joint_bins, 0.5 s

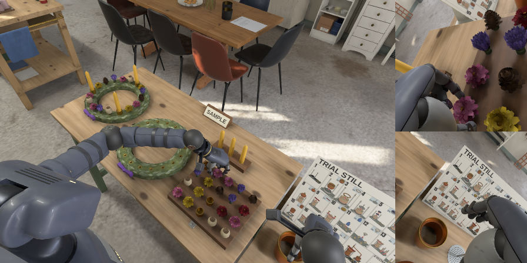R joints 91 82 -66 119 80 -83 37, 470 -364 215, 0 0 -100, 100 0 0, 96, tips 15 -12 123, 21 106 124, 4 106 125, -13 107 122, -28 104 102. L joints 69 22 -70 86 60 -64 15, 599 -10 23, 0 0 -100, -69 72 0, 23, tips 15 -20 125, 16 -73 126, 6 -43 75, -10 -40 67, -21 -39 60. Torso joints 649. Base. Camera 104 -287 869, 53 42 -73, 65 -76 4

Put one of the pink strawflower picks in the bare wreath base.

128 128 128 128 128 128 128 255 128 128 128 128 128 128 128 128 128 128 128 128 128 128 128 128 129 128 129 128 128 128 6 129 120 127 129 136 127 128 128 126 128 128 125 129 128 125 128 128 128 128
